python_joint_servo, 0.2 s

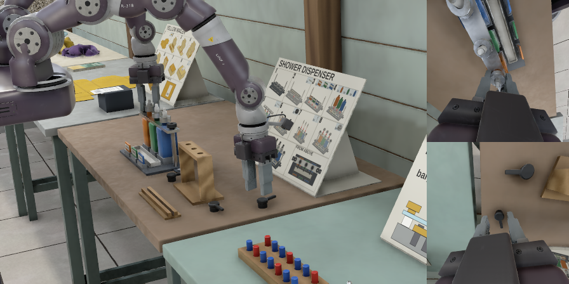R joints 29 63 15 71 1 29 134, 479 -418 54, 3 0 -100, -28 96 -1, 42. L joints -4 33 24 105 0 17 -119, 412 162 144, 0 0 -100, -84 54 0, 30. Torso joints 803. Base. Camera -170 -1814 615, 35 89 -28, 92 -38 -7
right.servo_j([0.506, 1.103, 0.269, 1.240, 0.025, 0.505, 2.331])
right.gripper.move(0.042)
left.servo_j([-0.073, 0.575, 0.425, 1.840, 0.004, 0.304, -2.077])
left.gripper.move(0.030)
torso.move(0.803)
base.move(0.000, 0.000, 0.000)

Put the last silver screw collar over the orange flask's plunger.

right.servo_j([0.505, 1.103, 0.269, 1.240, 0.024, 0.505, 2.332])
left.servo_j([-0.071, 0.575, 0.429, 1.836, -0.005, 0.305, -2.540])
left.gripper.move(0.000)
